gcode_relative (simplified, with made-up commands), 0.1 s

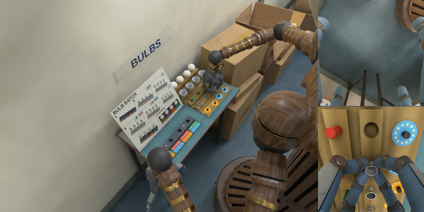R 583 -214 29, 0 0 -100, -72 69 0, 22, tips 0 -21 179, 22 0 180, 0 21 179, -19 0 180. L 318 538 261, 0 0 -100, 0 -100 0, 195, tips 0 110 179, 110 0 179, 0 -110 179, -110 0 179. Base. Camera 52 723 1219, 48 -40 -78, -74 -66 -11

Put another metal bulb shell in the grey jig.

T1 G91 G1 X0.0 Y0.0 Z1.4 A0.0 B0.0 C0.0 S4.8
T1 M100 (thumb) 0.0 3.9 -1.8
T1 M100 (index) -5.5 0.0 -2.0
T1 M100 (middle) 0.0 -5.6 -1.9
T1 M100 (ring) 4.8 0.1 -2.6
